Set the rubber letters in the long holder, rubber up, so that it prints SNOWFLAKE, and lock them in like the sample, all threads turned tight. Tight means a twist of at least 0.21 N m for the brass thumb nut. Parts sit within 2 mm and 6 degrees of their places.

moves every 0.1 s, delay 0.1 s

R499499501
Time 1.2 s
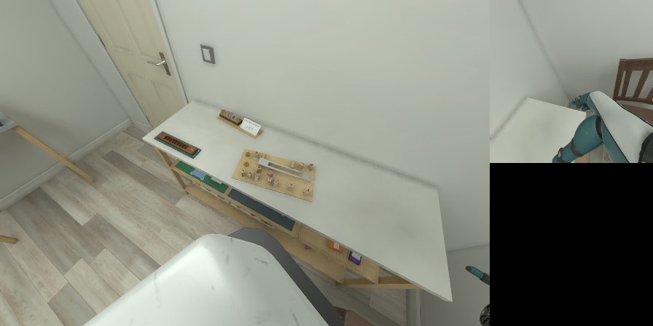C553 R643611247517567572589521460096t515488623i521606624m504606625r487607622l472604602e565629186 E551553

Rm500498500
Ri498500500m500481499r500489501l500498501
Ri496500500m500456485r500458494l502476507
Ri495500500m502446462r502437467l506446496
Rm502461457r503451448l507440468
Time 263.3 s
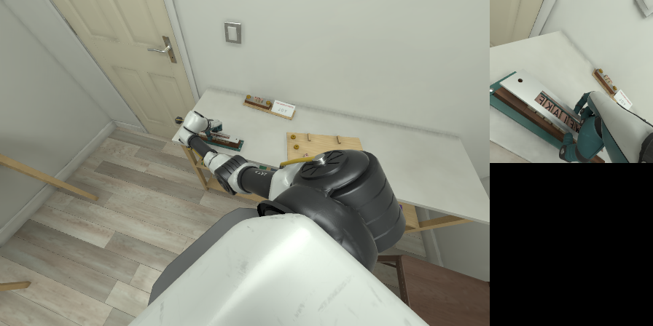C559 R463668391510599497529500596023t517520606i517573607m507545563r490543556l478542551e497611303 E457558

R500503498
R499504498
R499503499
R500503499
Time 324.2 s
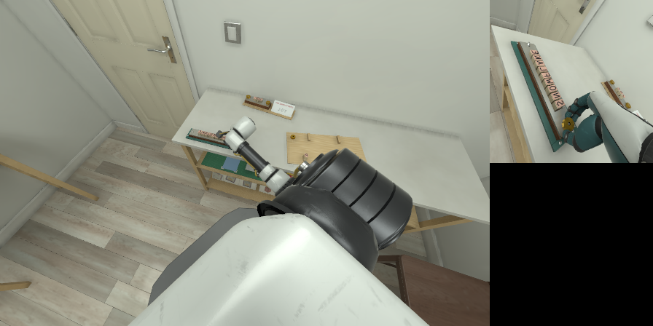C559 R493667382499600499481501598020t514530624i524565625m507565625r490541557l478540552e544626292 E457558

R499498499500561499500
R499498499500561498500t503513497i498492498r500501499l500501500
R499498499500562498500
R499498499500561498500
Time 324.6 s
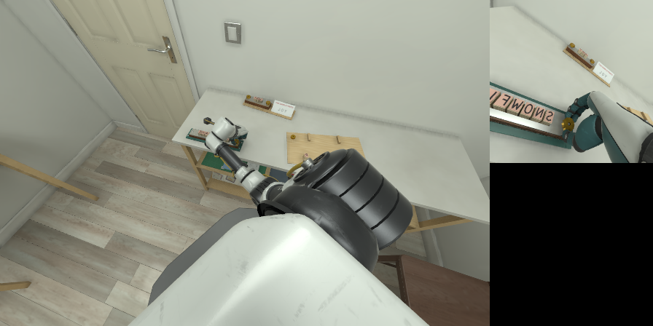C559 R493667382499600500558501581020t514529624i524565625m507565625r490542556l478542551e523626292 E457558

R500498499500562499500i499493498
R500498499500560499500t503512497m499495498
R500498499499555499500i499494498r500501500
R500498499499550499500t503511497
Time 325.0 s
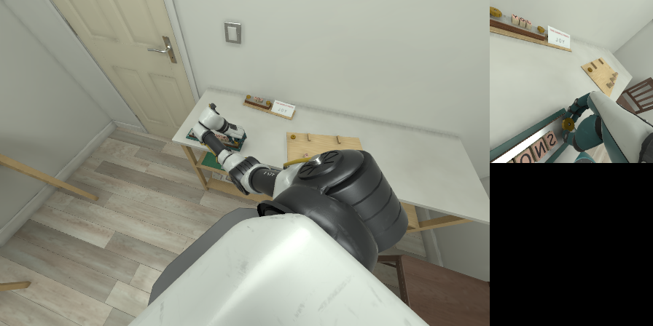C559 R493667382500600501600500506020t514529624i524564625m506564625r490543556l478542551e504612308 E457558

R500497498499535500500
R500497498500517500500t503512496
hold
Rt502510498i499495499m500497499
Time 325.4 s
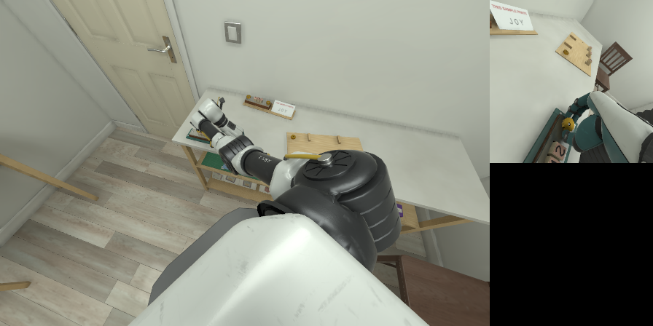C559 R493667382500600500597500475020t514529624i524565625m506564625r490543556l478542551e500603315 E457558

Rt502510498
R500497498500498500500t501506499i499497499m500498499
R500495498500491500500t500501500i500499500m500499500
R500494498500480500500t500498500i500501500m500502500
R500492498500464500500t500497500i500503500m500504500
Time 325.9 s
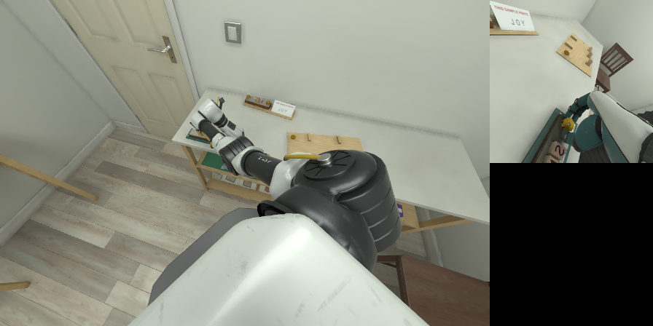C559 R493667381500600500598500479021t515528624i524565625m506565625r490543556l478542551e500604314 E457558

R500492498500450500500
R501495498500442500500
R501497499500437499500t500499500i500501500r500499502l500499501
R501498500501435499500t500499500i500501500r500498506l501498505
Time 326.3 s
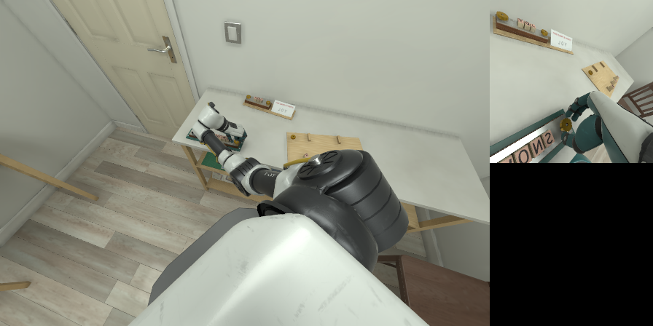C559 R493665381499600499593501538027t515525624i524568625m506568625r490543556l478542551e509618302 E457558

R501498500501435500500m500501500r500499503l500499503
R501499499501435501500r500497504l501499505
R500498499500435501500r500498504l501499504
R499498499500436501500
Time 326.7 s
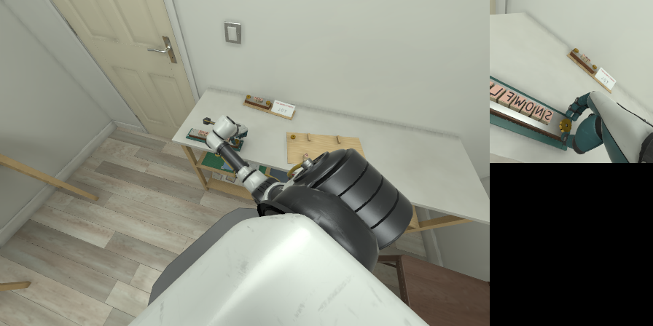C559 R493665382501600499532500595029t514525624i524569626m506569625r490541561l478540555e528627291 E457558

R499498500500439501500
R499499500500441501500r500500502l500500501
R499498500500444501500r500501502
R499498500500446501500
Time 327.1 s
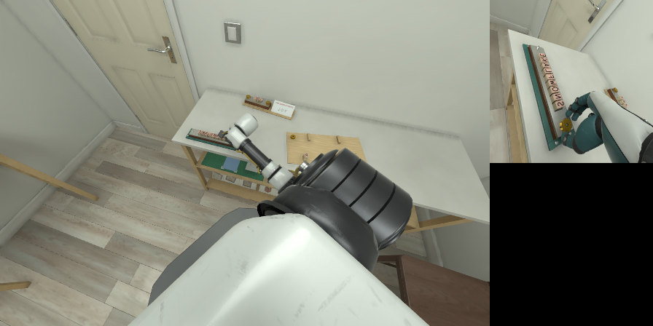C559 R493665382502600500451501587029t514525624i524569626m506569625r490539565l479539559e548624295 E457558

R499498500499447501500m501500500
R499498500499448501500
R500497500499449501500
R500498500499449501500
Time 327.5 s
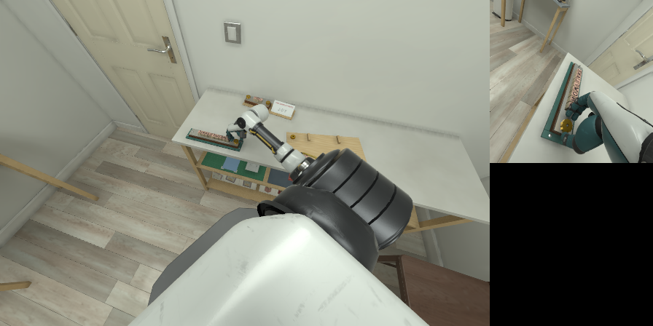C559 R492665381502600501406502534029t514525624i524569626m507569625r490540566l479539559e555616307 E457558

R499498500498449501500
R499499500498450501500
R499500499499451500500
R499499498499462500500
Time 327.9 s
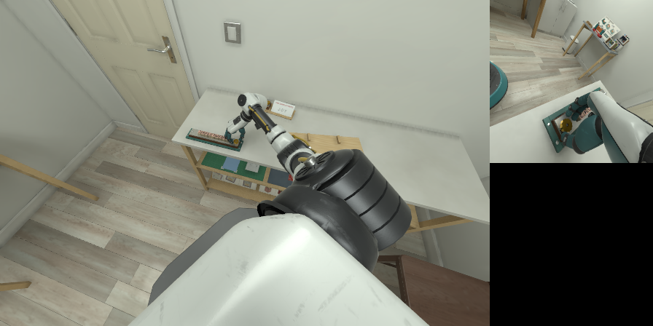C559 R493665382501600501406501467029t514525624i524569626m507569625r490540566l479539559e543609319 E457558

R498497497499480500500
R500497497
hold
hold
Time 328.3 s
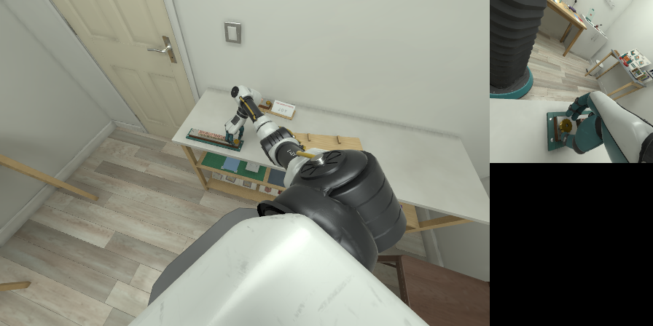C559 R493665381500600500422500437029t514525624i524569626m507569625r490540566l479539559e531604324 E457558

hold
R499498499500502500500t501501500i500498500
R499500499500512500500t501505500i500495500m500496500
R500501498500521500500i500494500
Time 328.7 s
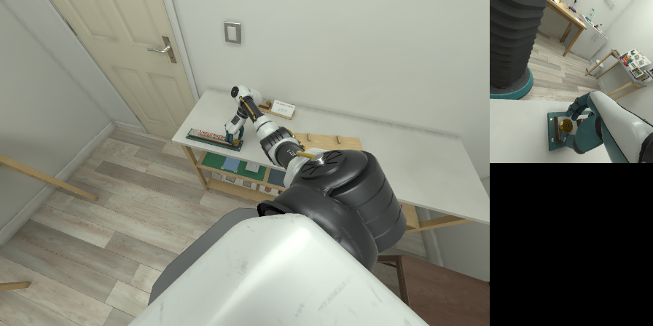C559 R492666382500600500422500438029t515525624i524569626m507569625r490540566l479539559e531604325 E457558

R501502497500518500500t500501500i500494500m500496500
R501501497t500499500i500499500m500496501
R500501498t501503499i499498499m499500500
R500500499500504500500t502516496i499494498m499496498r500500498l500500499
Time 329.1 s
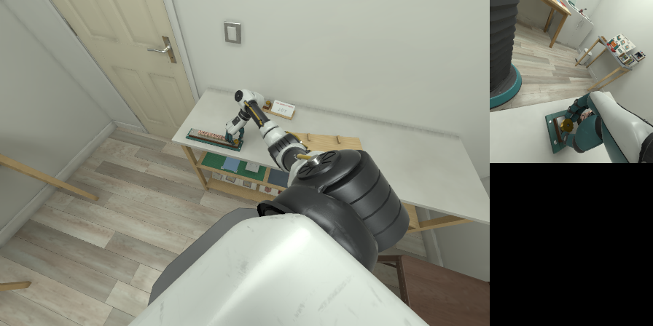C559 R492666381500600500411500455024t514526625i524564626m507565625r490540566l479539559e537608321 E457558

R500500500500520500500t503527491i498488496m499490495r500500497l500500497
R501499499500537500500t503529490i498486496m500488495r500500497l501500497
R501498498500548500500t503528490i497485495m500488495r500500497
R500498498501551500500t504530488i497483494m500486494r500500497l501501498
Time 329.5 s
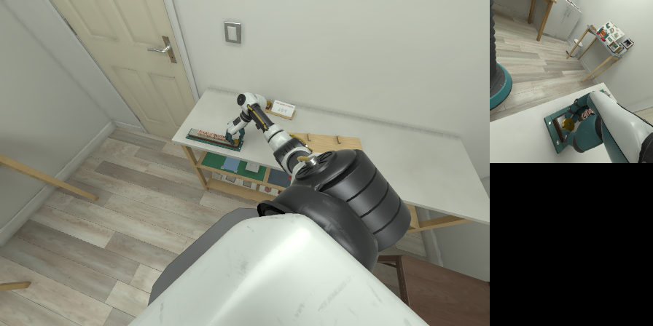C559 R493667382501600500401501485019t513530624i524563625m506564625r490540563l479539557e549612314 E457558

R499498499501552500500t506528489i497484494m499486494r500500497l501501498
R499498499501552501500t506526490i498485495m499487495r500500497l500500498
R499498499501552501500t506524491i498487495m500488495r500500497l500500498
R499498499501549500500t505522492i497487496m500490496l500500498
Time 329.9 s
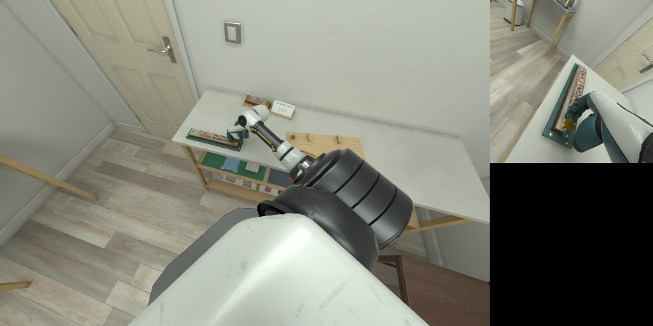C559 R492667382501600499410501543018t513530624i524563625m505564625r490540560l479540554e555617305 E457558

R499498499501533500500t504521493i497488496r500501498l500501498
Rt504520493i497489496m500491496
Rm500491496r500501499l500501499
Rt505519494r499501499l500501499
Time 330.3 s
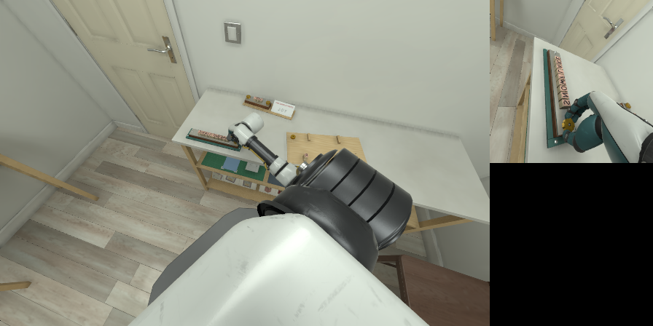C559 R492667382499600500439500579019t513530624i524563625m506564625r490541557l479541552e552623296 E457558

Rt505521493
Rt505522492i498488496m500490496r500501499
Rt504523492i498487496r500501499
R500498500t504524492m500489496
Rm499489495
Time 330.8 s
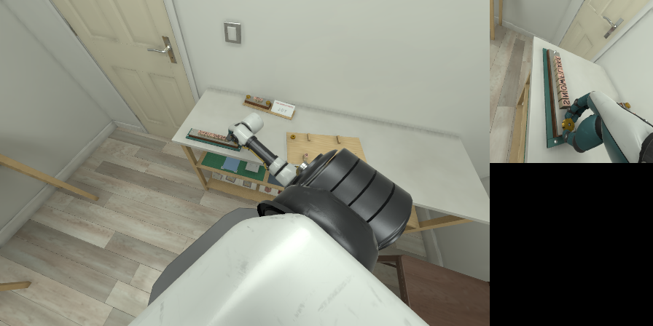C559 R492667382500600500439500579019t514530624i524563625m506564625r490542556l478542551e552623296 E457558

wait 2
R500499500500518500500t504523492m500490496r500501500
R500499500500537500500
R499499499500549499500
R499498499500546499500
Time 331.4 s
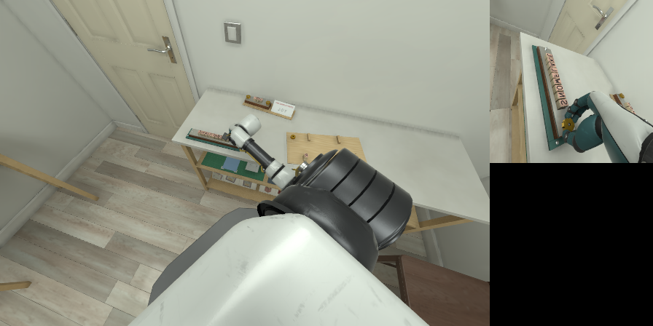C559 R492667382499600500458500591019t514529624i524563625m506564624r490543556l478542551e547625293 E457558

R499498499500531499500
Rt505522493
hold
hold
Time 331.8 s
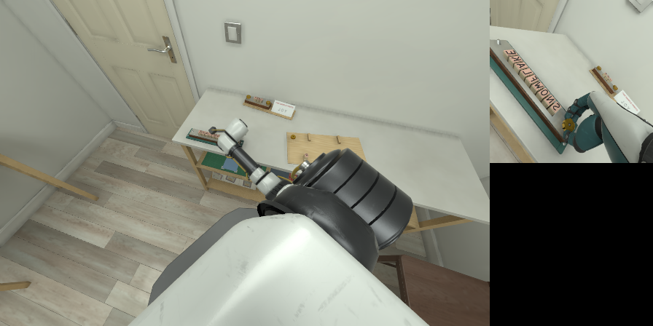C559 R493667382500600500500500600018t512530624i524563625m506564625r490543556l478542551e536628290 E457558

R500499499500519500500t507521493i498489496m500491496
R500499499500537500500
R499499499500548500500
R499498499500547499500
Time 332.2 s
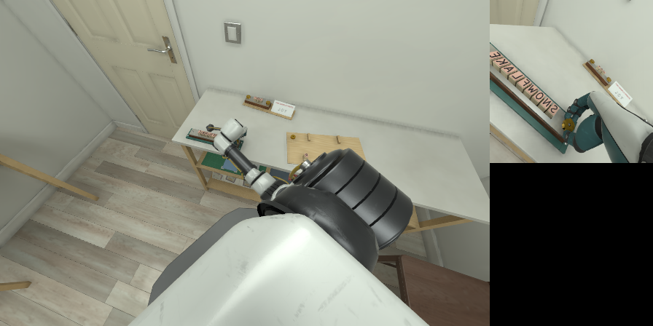C559 R492667382499600500530500595018t512529624i525562625m506564624r490543556l478542551e526627291 E457558

R500498499500532499500
Rt509522493m500488496
R501498499500503500500
Rt511523492m499488495
